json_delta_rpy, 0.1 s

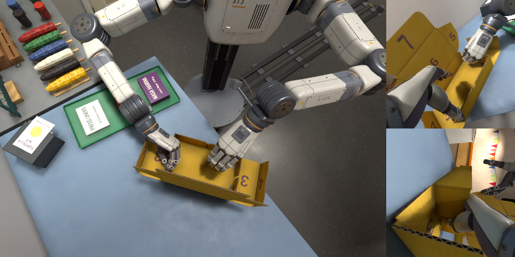R 598 -267 833, 76 -3 -65, 8 100 4, 0, tips 13 41 124, 21 56 126, 4 53 126, -13 52 121, -28 51 110. L 568 -91 934, 4 -3 -100, -69 72 -5, 96, tips 15 12 123, 21 -104 125, 4 -106 125, -13 -107 122, -28 -104 102. Base. Camera 735 -216 1537, -36 5 -93, 1 100 5

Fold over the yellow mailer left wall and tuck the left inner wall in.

{"left": {"position": {"x": 6.1, "y": 7.2, "z": 0.9}, "rotation": {"roll": 0.0, "pitch": 0.1, "yaw": -3.6}}}
